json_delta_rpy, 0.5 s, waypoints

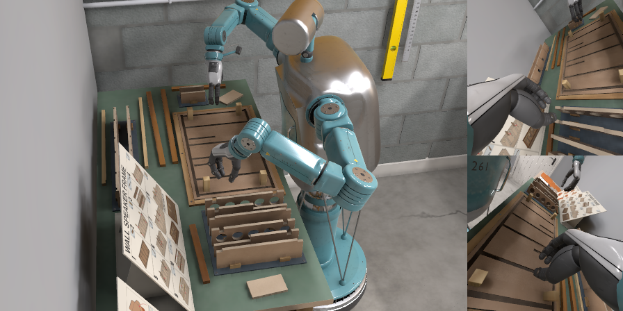R 369 -186 108, 0 0 -100, 30 95 0, 20, tips 15 29 125, 21 64 125, 4 65 125. L 421 326 174, 0 0 -100, -64 76 0, 21, tips 15 -29 124, 21 -65 125, 4 -65 126. Base. Camera 631 1549 1197, -15 -78 -61, -98 18 1

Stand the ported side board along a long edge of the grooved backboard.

{"right": {"position": {"x": 129.1, "y": 18.1, "z": 1.4}, "rotation": {"roll": 0.3, "pitch": -0.2, "yaw": -29.6}, "thumb": {"thumb_x": 0.2, "thumb_y": 0.4, "thumb_z": 0.0}, "index": {"index_x": 0.0, "index_y": -0.4, "index_z": 0.0}, "middle": {"middle_x": 0.0, "middle_y": -0.4, "middle_z": 0.0}}, "left": {"position": {"x": 137.0, "y": -115.9, "z": -31.6}, "rotation": {"roll": -0.2, "pitch": 0.1, "yaw": 25.5}, "thumb": {"thumb_x": 0.2, "thumb_y": -0.6, "thumb_z": -0.7}, "index": {"index_x": 0.0, "index_y": -0.1, "index_z": 0.0}, "middle": {"middle_x": 0.0, "middle_y": -0.1, "middle_z": 0.1}}, "base": {"forward": 0.3, "left": 0.3, "turn_left": 0.0}}
